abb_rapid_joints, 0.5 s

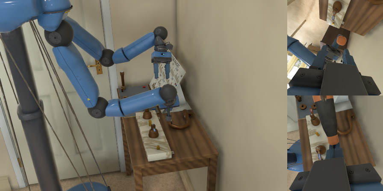R joints 19 13 95 44 -102 -86, 539 -217 220, 24 64 -73, 96 -24 11, 5. L joints -23 39 81 38 -112 130, 543 -123 355, -19 -54 -82, 98 -7 -18, 48. Torso joints 824. Base. Camera 52 -1477 1009, 24 85 -47, 95 -30 -6
T_ROB_R: MoveAbsJ [19.5,12.6,95.1,44.1,-101.9,-85.8], vmax, fine, tool0;
T_ROB_R: g_MoveTo 4.9;
T_ROB_L: MoveAbsJ [-23.3,38.9,81.4,38.4,-112.2,129.9], vmax, fine, tool0;
T_ROB_L: g_MoveTo 47.9;
Set_torso [824.3];
Set_base [0.0,0.0,0.0];

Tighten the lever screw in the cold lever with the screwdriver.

T_ROB_R: MoveAbsJ [22.4,8.5,99.0,53.5,-102.6,-78.1], vmax, fine, tool0;
T_ROB_R: g_MoveTo 0.0;
T_ROB_L: MoveAbsJ [-23.2,38.9,81.6,38.5,-112.2,130.0], vmax, fine, tool0;
Set_base [0.1,0.1,0.0];
